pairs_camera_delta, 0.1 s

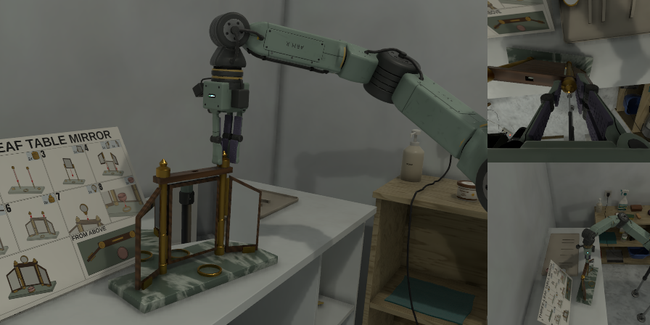R -41 -17 1001, -5 98 20, 63 -13 77, 25. Base. Camera 428, 5 -98 -21

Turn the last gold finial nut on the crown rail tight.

position x=+0 y=+4 z=+1 rotation rx=-1.5 ry=+29.3 rz=+6.2 grip=-10 | base forward=+0 left=+0 turn_left=+0.0
